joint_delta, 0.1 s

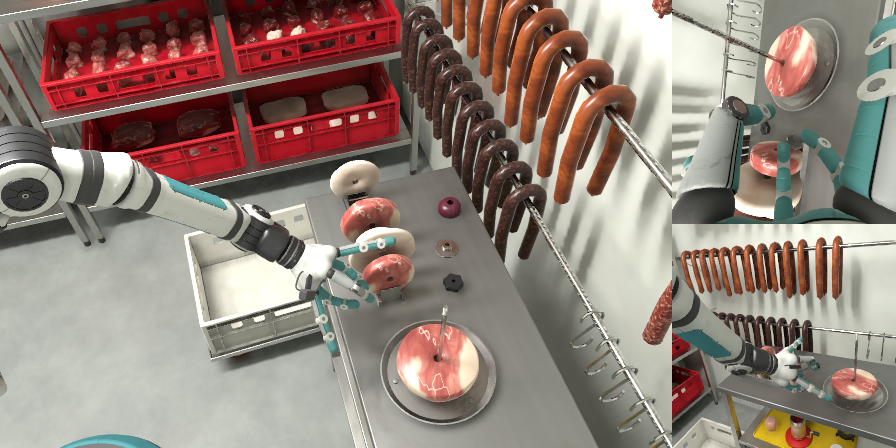R joints 13 54 87 -101 34 -22, 760 -304 131, 47 -67 -57, 9 68 -73, 44, tips 0 -30 146, 113 -37 129, 18 24 146, -18 24 146, -113 -37 129. Torso joints 798. Base. Camera 350 -848 1163, 36 53 -77, 78 -62 -6

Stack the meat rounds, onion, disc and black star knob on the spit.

R492473490640464429501t500500500i500500500m500500500r500500500l500500500 B500500500
